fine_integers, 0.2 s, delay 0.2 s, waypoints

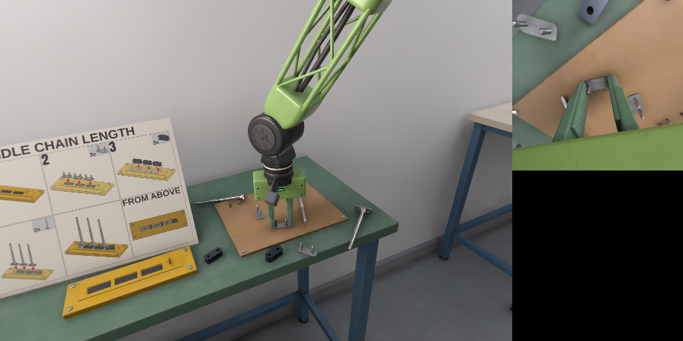R 893 -1 834, 0 0 -100, 80 60 0, 30. Base. Camera 568 488 1299, 55 -69 -47, -81 -58 -8
89273,-103,83357,-14065,-28086,9,2957,0,0,0

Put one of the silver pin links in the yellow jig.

89886,892,86133,-13911,-28101,1,2147,-31,-65,-8
